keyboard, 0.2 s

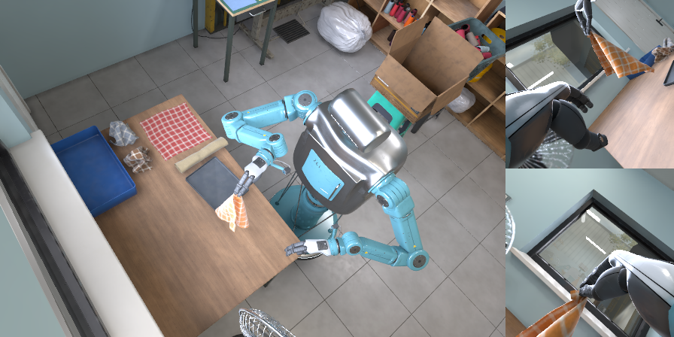R 102 1093 512, -51 62 -60, -40 -79 -47, 0, tips 17 40 125, 21 48 125, 7 48 126. L 342 1334 384, -62 78 -10, 77 63 12, 59, tips 15 -10 124, 21 -84 126, 4 -84 125. Base. Camera 1505, 12 87 48, 99 -13 0

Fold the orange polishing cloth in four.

R> d4 f1 s4 L> r1 w1
